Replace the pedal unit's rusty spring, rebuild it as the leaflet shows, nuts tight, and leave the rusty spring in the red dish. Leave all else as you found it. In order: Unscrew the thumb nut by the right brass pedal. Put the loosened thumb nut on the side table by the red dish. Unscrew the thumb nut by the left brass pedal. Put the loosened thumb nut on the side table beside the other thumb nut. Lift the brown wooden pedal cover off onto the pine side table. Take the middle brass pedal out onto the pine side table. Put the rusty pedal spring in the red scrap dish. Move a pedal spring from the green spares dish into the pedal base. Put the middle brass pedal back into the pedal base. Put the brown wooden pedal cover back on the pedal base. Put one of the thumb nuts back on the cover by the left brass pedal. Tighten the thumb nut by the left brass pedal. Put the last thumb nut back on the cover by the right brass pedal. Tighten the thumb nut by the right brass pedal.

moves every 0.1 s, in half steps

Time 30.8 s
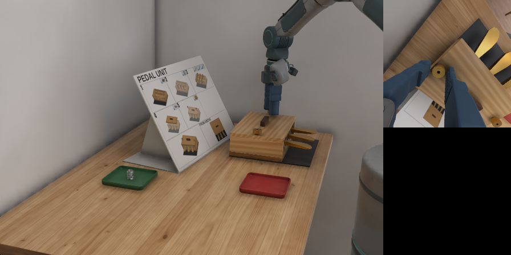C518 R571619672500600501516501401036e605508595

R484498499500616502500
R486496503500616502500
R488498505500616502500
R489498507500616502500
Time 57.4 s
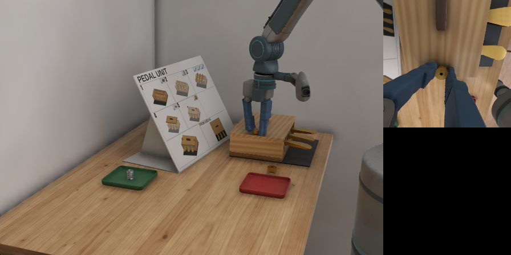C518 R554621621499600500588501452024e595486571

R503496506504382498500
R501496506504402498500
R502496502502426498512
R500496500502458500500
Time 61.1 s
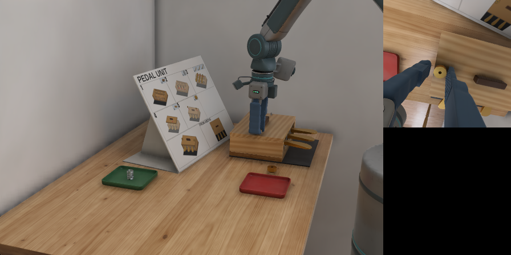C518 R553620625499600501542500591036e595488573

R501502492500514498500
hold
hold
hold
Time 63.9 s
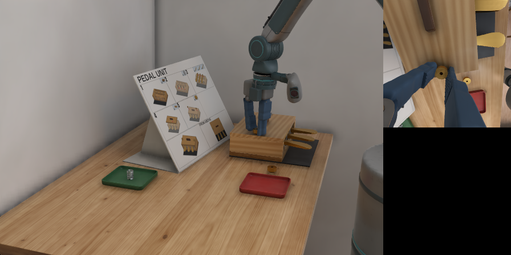C518 R554621620499600500574501433024e595486570

R506496501502444498500
hold
hold
R502496496500500500500
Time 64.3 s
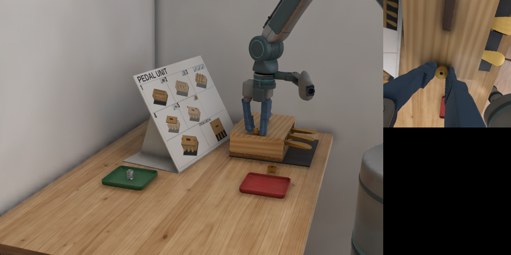C518 R554620621500600501588501453024e595486570

hold
hold
R502496496500500500512
hold
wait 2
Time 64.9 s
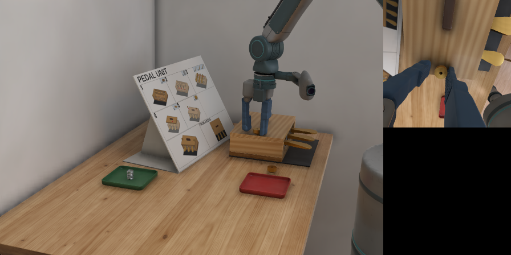C518 R555620620500600501588501453036e595486570

hold
R500498498
R500498498500502500500
R505494494500508500500
R507492491500522500500
R501492488500558500500
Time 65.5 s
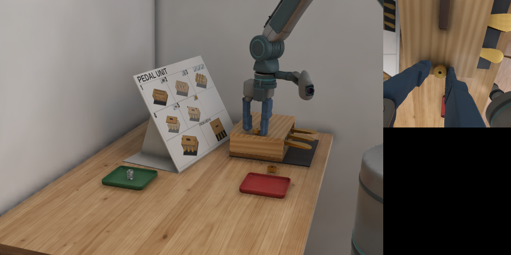C518 R555620620500600501586500449036e595485570

R493496487500592502500
R487498489500610502500
R487498491500612502500
R485498493500612500500
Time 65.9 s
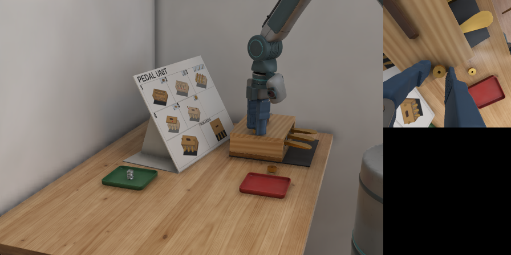C518 R553620618500600501536501407036e594485569

R484496497500612502500
R486496501500612502500
R488496505500612502500
R487498507502614502500
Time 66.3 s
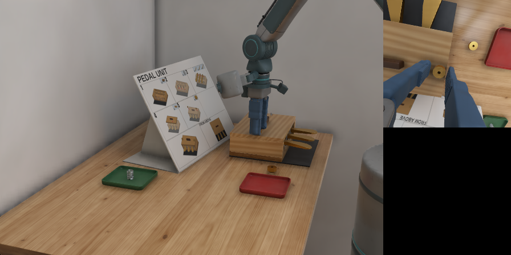C518 R550620618500600501456501410036e592486569

R489498509502614502500
R493498509502612502500
R497498512500612502500
R499496514502612502500
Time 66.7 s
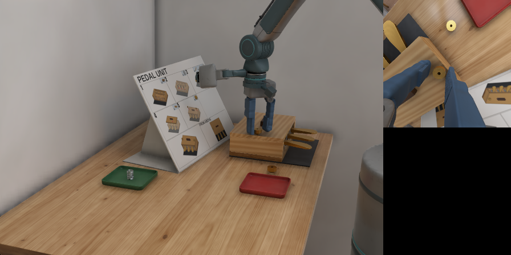C518 R548620621500600500401500483036e591488570

R501496514502612502500
R505496512502612500500
R509498513502612500500
R511498511502612500500
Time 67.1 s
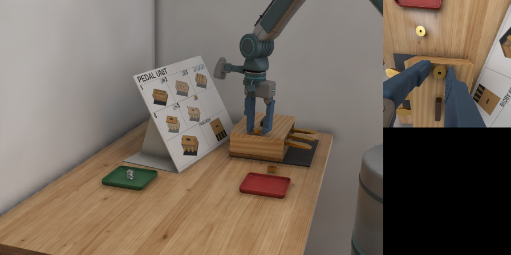C518 R548620624500600500415500553036e592489572

R513498507500612500500
R516496503500612500500
R516496501502612500500
R516496497502612500500
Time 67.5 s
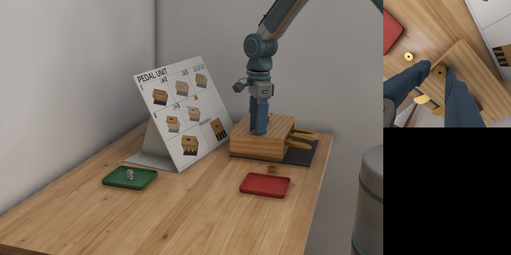C518 R551620626500600500482500598036e594488573

R516498495500606500500
R511500493500574500500
R503502490500538500485
R499500492500512498500
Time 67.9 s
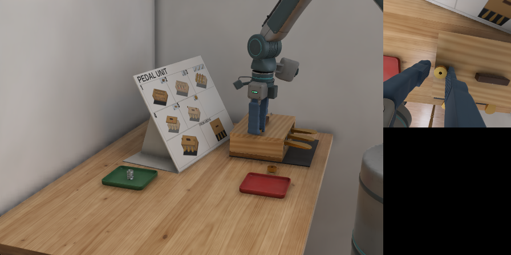C518 R553620625499600501546500589036e595488572

R501498494
hold
hold
hold
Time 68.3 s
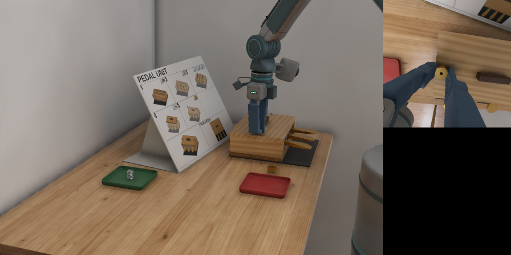C518 R553620625500600501547499588024e594488572

R500498496500494502496
R498498498500468500500
R494498497500436500500
R490498497500406500500
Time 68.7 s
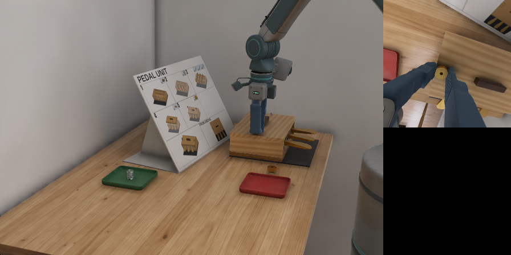C518 R552620625500600501526499597024e594488572

R488498495500388500500
R489498493500378500500
R489498491500378500500
R491498487500378500500
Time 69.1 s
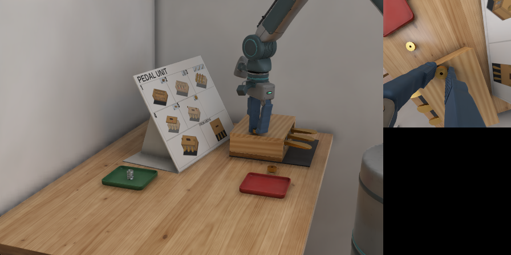C518 R550620625500600501454499589024e593489572

R491498485498378500500
R495498484498378500500
R497498484498378500500
R500498482498378500500
